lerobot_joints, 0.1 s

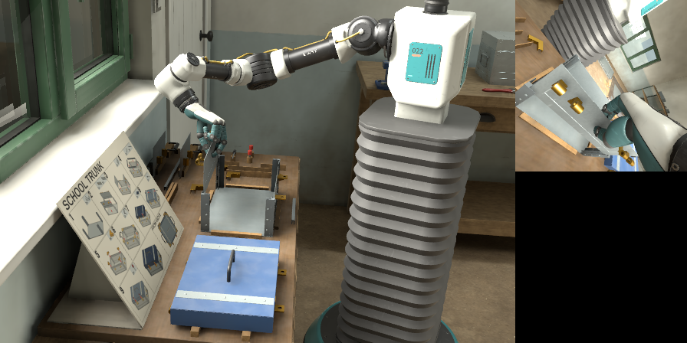R joints 21 64 77 108 -107 -116, 388 -484 191, 29 20 -94, -35 93 9, 0, tips 15 41 123, 24 52 125, 6 53 124, -10 38 59, -21 38 54. Torso joints 359. Base. Camera 1725 233 765, -85 -37 -38, -41 91 4
{"j1.pos": 21.1, "j2.pos": 63.8, "j3.pos": 76.6, "j4.pos": 107.7, "j5.pos": -106.8, "j6.pos": -116.2, "grip.pos": 0, "thumb_x.pos": 15.2, "thumb_y.pos": 40.7, "thumb_z.pos": 123.2, "index_x.pos": 23.9, "index_y.pos": 52.3, "index_z.pos": 125.4, "middle_x.pos": 6.3, "middle_y.pos": 53.0, "middle_z.pos": 124.3, "ring_x.pos": -9.6, "ring_y.pos": 37.7, "ring_z.pos": 59.2, "little_x.pos": -20.7, "little_y.pos": 38.1, "little_z.pos": 54.0, "t1.pos": 359.4, "forward.pos": 0.0, "left.pos": 0.0, "turn_left.pos": 0.0}

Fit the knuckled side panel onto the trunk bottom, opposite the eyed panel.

{"j1.pos": 20.7, "j2.pos": 62.6, "j3.pos": 75.6, "j4.pos": 106.1, "j5.pos": -106.6, "j6.pos": -117.6, "grip.pos": 0, "thumb_x.pos": 17.9, "thumb_y.pos": 57.1, "thumb_z.pos": 116.7, "index_x.pos": 21.8, "index_y.pos": 44.5, "index_z.pos": 121.7, "middle_x.pos": 5.4, "middle_y.pos": 46.6, "middle_z.pos": 120.9, "ring_x.pos": -9.8, "ring_y.pos": 37.6, "ring_z.pos": 58.9, "little_x.pos": -20.2, "little_y.pos": 38.1, "little_z.pos": 54.3, "t1.pos": 359.4, "forward.pos": 0.0, "left.pos": 0.0, "turn_left.pos": 0.0}
